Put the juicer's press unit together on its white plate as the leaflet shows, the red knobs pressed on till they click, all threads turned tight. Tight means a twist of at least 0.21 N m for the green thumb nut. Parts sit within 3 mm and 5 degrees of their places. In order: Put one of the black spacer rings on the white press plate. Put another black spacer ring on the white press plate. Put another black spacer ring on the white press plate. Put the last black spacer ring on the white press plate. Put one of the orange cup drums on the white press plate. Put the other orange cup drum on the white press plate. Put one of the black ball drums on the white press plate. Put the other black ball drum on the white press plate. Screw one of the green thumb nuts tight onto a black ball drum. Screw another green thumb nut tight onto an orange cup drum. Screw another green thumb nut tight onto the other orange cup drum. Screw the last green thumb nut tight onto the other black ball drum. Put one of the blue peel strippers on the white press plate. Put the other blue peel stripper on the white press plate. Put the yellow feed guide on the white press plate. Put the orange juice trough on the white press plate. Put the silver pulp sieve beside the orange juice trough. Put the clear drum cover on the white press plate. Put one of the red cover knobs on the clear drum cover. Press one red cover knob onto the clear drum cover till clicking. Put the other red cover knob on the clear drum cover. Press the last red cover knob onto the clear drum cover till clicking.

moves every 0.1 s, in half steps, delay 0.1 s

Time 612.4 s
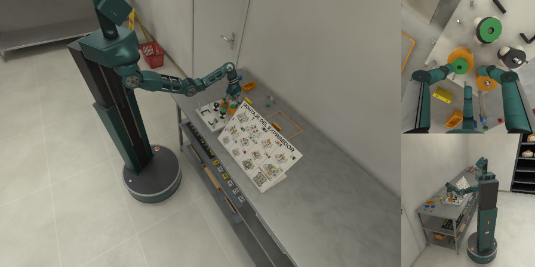C552 R559727493502600500436501577052t500458654i526515652m473516652e487689482

R541496450
R580498478t500501500
R575500514t500498501
R541500559m505497499
R500496571
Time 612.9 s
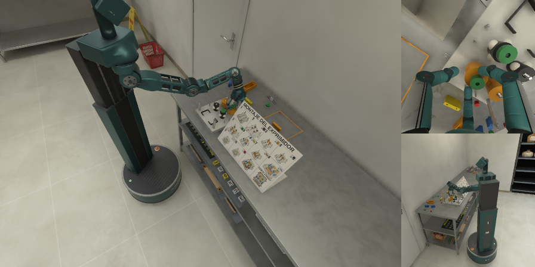C552 R566728484499600500436499577046t500470652i527516652m472516652e493680478

R469494561i493496499
R456498535i488493498m499500500
R449504513
R454502484i499499500
R460502432t500506498
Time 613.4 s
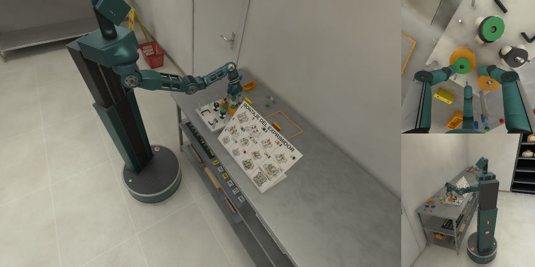C552 R561727495502600500436501577049t500463654i526515652m473516652e489685483

R477502412t500512497
R530496441t500510498
R575498475t500502500
R578500508t500499501m505497499
R546502553m507496499
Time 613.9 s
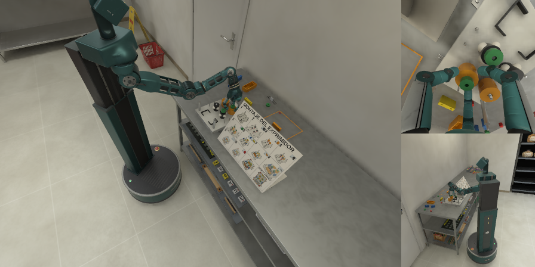C552 R562727483500600500436500577048t500471652i527515652m467519653e491686477

R506498572m502499500
R474494564t500499500
R458498539i488493498
R450504516i493496498
R452502492i498499500
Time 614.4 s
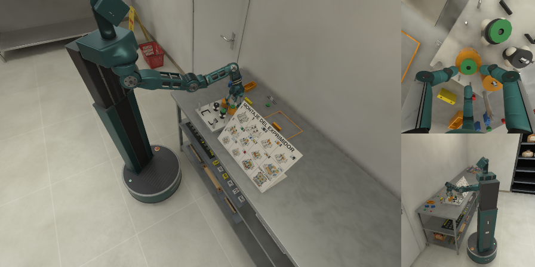C552 R562727494500600500436500577046t500469653i528516653m473515653e491681483

R458502443t500505499
R471504411t500511498i501501500
R519498435t500512498
R568498471t500503499
R581500499t500499500
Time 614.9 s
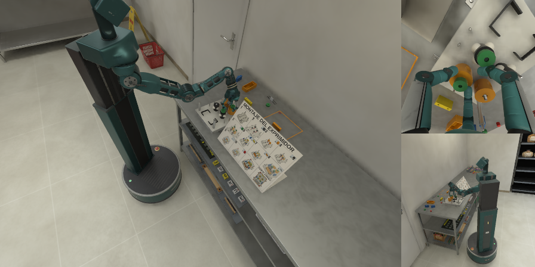C552 R557727484500600501436499577046t500470652i526515652m470517653e487692477

R552502542500502500500m507496498
R515498572m503498499
R480494566m501500500
R460496544i488493498
R451504519i491495498
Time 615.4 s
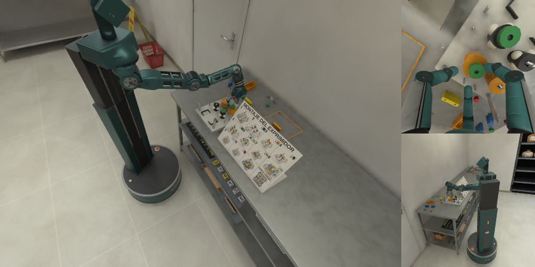C552 R566727491500600500437500577050t500469652i533519653m473515652e494676482

R452504501i498499500
R457502454
R464504412t500510499
R507500429t500512498
R560496465t500504499
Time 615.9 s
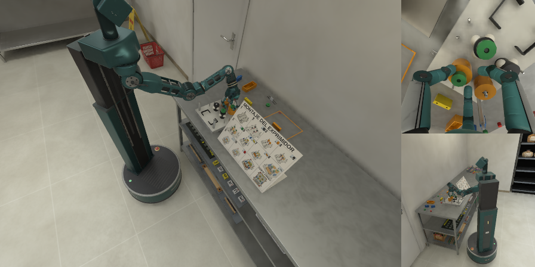C552 R556728486500600500436500577047t500467653i526515652m473516653e486693478

R583500491t500500499i501501500
R562502532t500498500m507496498
R525500571
R485494569m501499500
R461496551i489494498
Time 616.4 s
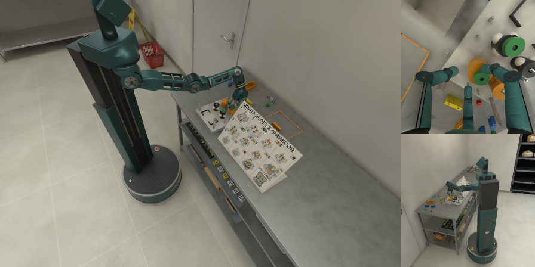C552 R568728487498600499437499578053t500469652i537521654m473515652e495674480

R451502523i489494498
R451502505i496498500
R457502463i499500500
R461502417t500509498i501501500
R497500423t500513498
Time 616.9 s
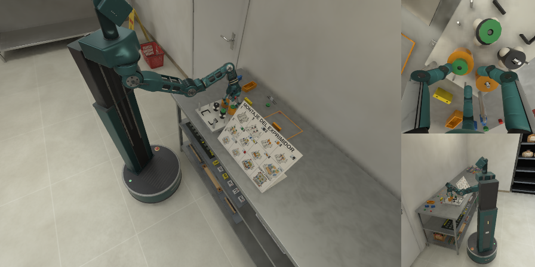C552 R559727492501600500436501577051t500459654i526515652m473515653e487690482

R553494458t500505499
R577500480t500501500
R543502505t500498501m505497498
R492504532t500502500i498499500m502499498
R474500531m504498499
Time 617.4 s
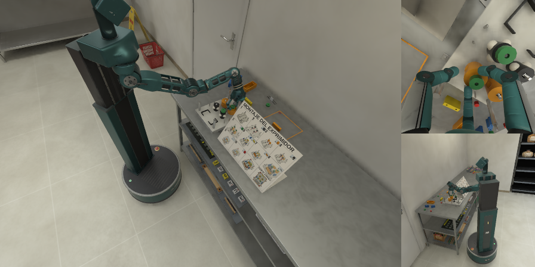C552 R565728483499600500437500577045t500470652i527515652m472516653e492684477

R484496521t500507498i492495498m509495497
R496500507t500500501i500500501m501499500
Rt500505499i494497499m505497499
Rt500509497i490494496m509495497
Rt500499500i501501500m499500501
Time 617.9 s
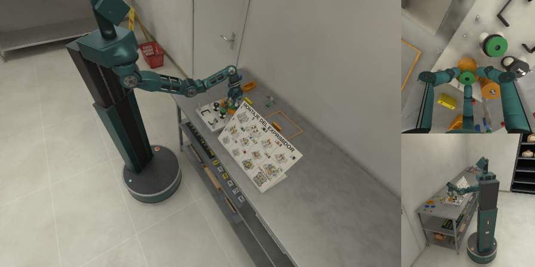C552 R561728488500600500437500578036t500474652i523513652m477513651e490686480

hold
Rt500493502i505503502m495503502
R499498502t500497501m498501501
R499498502t500499500
Ri499500500
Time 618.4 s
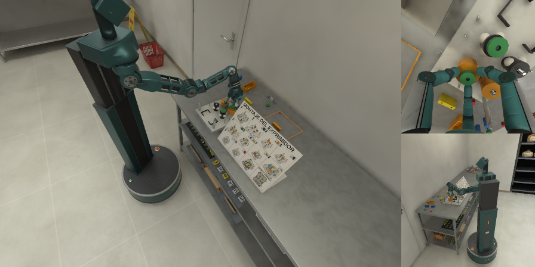C552 R561728488500600500437500578039t500472652i524514653m476514652e490686480

hold
hold
R500500500500494500500
R500500500500466500500
R501500498500436500500
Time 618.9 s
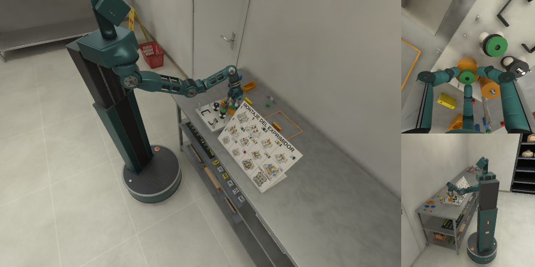C552 R561728488500600500436500577038t500472652i523514653m476514653e490686480

R499500497500420500500
R499500497500418500500
R500500500500418500500
R500500500501422498500t500502500i497498500m503499500
R501500498501450498500t500504500i495497500m504497500
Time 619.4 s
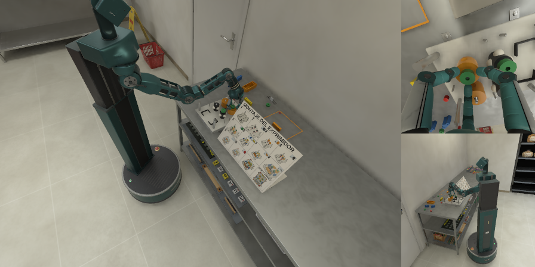C552 R561728488500600500402500520038t500472652i523514653m476514653e486696474

Rt500504500
Rt500504500i495497500m505497500
R500500500500500500500t500504500i498499500m505497500
Rt500504501i500500499
R500500500500504500500t500503499i493496497m505497497
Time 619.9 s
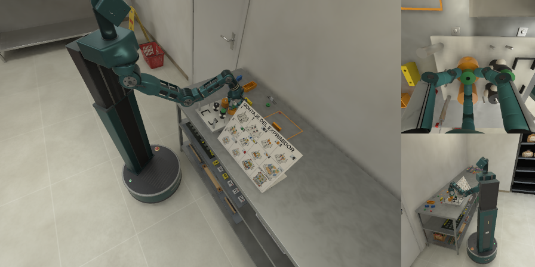C552 R561728488501600500400501498028t500477652i519511653m481511653e485697472

R500502500500526500500t500510495i484490492m514492492
R498502499500550500500t500514493i479488489m519489489
R500500500500562500500
R500500500499564502500t500515493i479488488m520489488
R500498500500564500500t500517491i477487486m522487486
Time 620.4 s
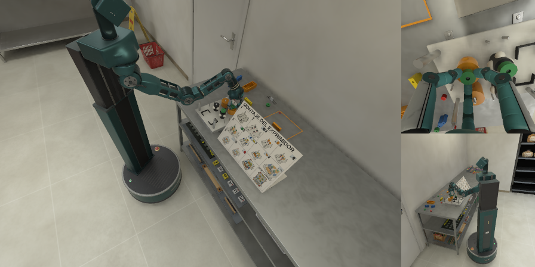C552 R561728488501600500404501527025t500479652i518510652m482510652e486696474

R498498499500566500500t500519490i474485484m524486484
R498498499500566500500m524486485
R498498499500562500500t500518491
R498498499500540500500
hold
